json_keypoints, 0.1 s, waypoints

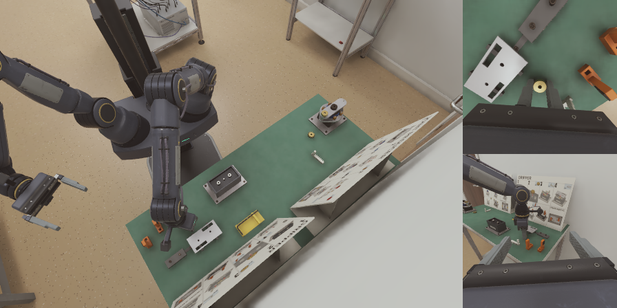R 406 -314 213, 68 71 -20, 73 -67 11, 110. L 535 -59 14, 0 0 -100, -63 -78 0, 23. Base. Camera 777 53 890, -43 15 -89, 41 91 -4
{"right": {"points": [324.9, -399.1, 236.3, 358.7, -270.5, 205.8, 453.9, -357.8, 219.7]}, "left": {"points": [535.2, -59.5, 133.6, 521.4, -76.0, 13.6, 548.4, -42.5, 13.6]}, "base": [0.0, 0.0, 0.000]}

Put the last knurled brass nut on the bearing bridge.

{"right": {"points": [325.2, -399.2, 236.5, 358.6, -270.5, 205.4, 454.1, -357.5, 220.0]}, "left": {"points": [534.4, -59.1, 139.6, 528.4, -67.2, 19.6, 541.4, -51.3, 19.6]}, "base": [0.1, -0.3, 0.000]}
